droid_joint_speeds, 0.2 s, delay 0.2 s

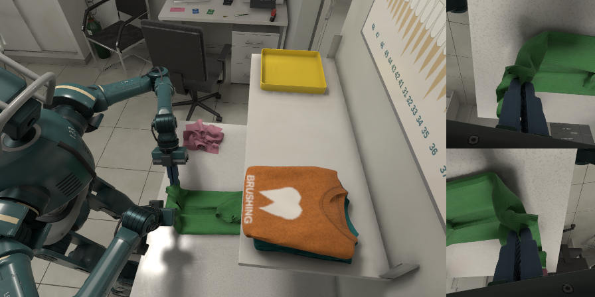R joints 94 51 -92 123 -83 59 -21, 392 -75 1015, 10 50 -86, -99 1 -11, 3. L joints 80 44 -76 121 -91 70 -17, 394 46 1015, 9 -49 -87, 99 -2 12, 4. Torso joints 406. Base. Camera 593 -430 1813, -4 62 -78, 100 6 0

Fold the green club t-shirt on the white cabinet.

[0.02, -0.13, 0.05, -0.34, -0.04, 0.03, -0.25, 0.99, 0.12, -0.07, -0.05, -0.35, 0.03, -0.09, -0.32, 0.96, 0.001, 0.000, 0.000, 0.00]
